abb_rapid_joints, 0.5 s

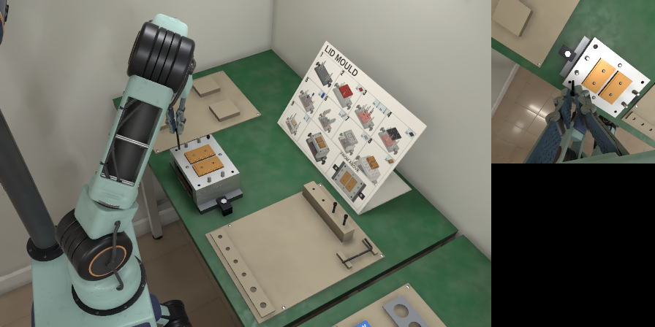R joints -19 30 52 104 -27 59 -158, 270 401 172, 0 0 -100, 86 -51 0, 9. Torso joints 336. Base. Camera 115 -566 1059, 23 64 -73, 94 -33 1
MoveAbsJ [-19.3,30.3,51.7,104.0,-27.4,59.4,-157.6], vmax, fine, tool0;
g_MoveTo 8.7;
Set_torso [335.7];
Set_base [0.0,0.0,0.0];

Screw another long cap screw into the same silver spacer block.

MoveAbsJ [-20.1,30.1,51.8,104.3,-27.4,59.2,-156.6], vmax, fine, tool0;
g_MoveTo 0.0;
Set_base [0.0,-0.1,0.0];
